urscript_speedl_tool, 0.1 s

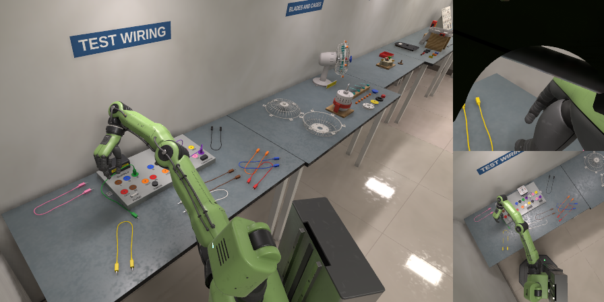R -343 755 814, 17 95 -27, -50 -15 -85, 14, tips 15 26 124, 15 68 126, 7 43 74, -10 40 66. Base. Camera 957, 5 61 79, 100 -9 0

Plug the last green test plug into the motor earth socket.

speedl(in_tool([-0.040, -0.048, 0.163, 0.07, 0.32, 0.12]), a=5)
rq_move(217)
set_thumb([0.000, 0.000, 0.000])
set_index([0.000, 0.000, 0.000])
set_middle([0.000, 0.000, 0.000])
set_ring([0.000, 0.000, 0.000])
set_base([0.000, 0.000, 0.00])
